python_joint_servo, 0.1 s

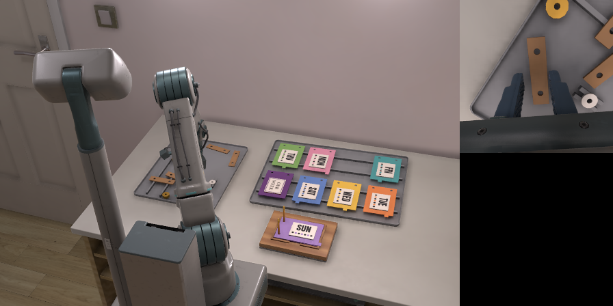R joints -31 36 -9 111 22 37 57, 473 214 37, -10 11 -99, 78 62 -1, 29. Torso joints 498. Base. Camera -898 -452 1285, 75 28 -59, 31 -95 -6
arm.servo_j([-0.541, 0.636, -0.163, 1.945, 0.391, 0.651, 0.987])
arm.gripper.move(0.029)
torso.move(0.498)
base.move(0.000, 0.000, 0.000)

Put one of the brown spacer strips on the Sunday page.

arm.servo_j([-0.540, 0.651, -0.158, 1.940, 0.395, 0.639, 0.985])
